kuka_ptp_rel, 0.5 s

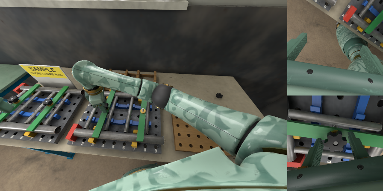R joints 70 -12 -64 69 104 -136 -152, 456 106 108, 0 1 -100, -100 -4 0, 52. L joints 169 66 -141 123 -97 114 -172, 348 332 327, 0 -1 -100, 0 -100 1, 110. Torso joints 335. Base. Head -15 51. Camera 141 -19 524, 61 -16 -77, -26 -97 0

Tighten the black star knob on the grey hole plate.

R: PTP_REL {A1 0.14, A2 -0.26, A3 0.22, A4 -0.65, A5 -0.10, A6 0.10, A7 -0.93}
R: GRIP(10.6)
L: PTP_REL {A1 -0.13, A2 -0.09, A3 0.01, A4 -0.11, A5 0.04, A6 -0.10, A7 -0.02}
